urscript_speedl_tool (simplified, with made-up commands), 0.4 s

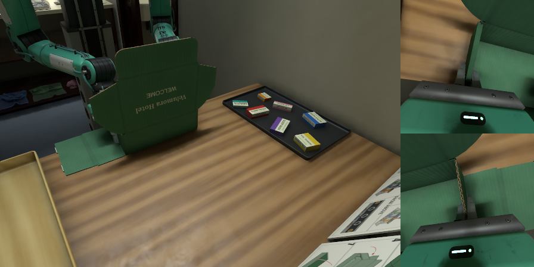R -236 501 621, 21 91 -35, -86 0 -52, 3. L -43 482 773, 23 91 -33, -80 -2 -60, 11. Base. Camera 1279, 2 61 80, 100 -4 0

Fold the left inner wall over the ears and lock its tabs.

right: speedl(in_tool([0.000, 0.000, 0.000, 0.00, 0.00, 0.00]), a=5)
right: rq_move(255)
left: speedl(in_tool([-0.001, -0.001, 0.000, 0.01, -0.01, 0.01]), a=5)
left: rq_move(255)
set_base([0.000, 0.000, 0.000])
